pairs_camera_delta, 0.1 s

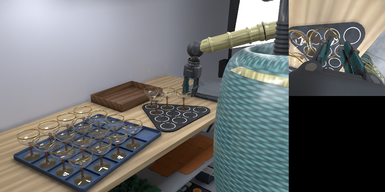R 243 -25 1577, -6 91 40, 82 28 -51, 36. Camera 631, -3 -94 -34

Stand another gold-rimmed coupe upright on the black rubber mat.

position x=+0 y=+0 z=+0 grip=-1
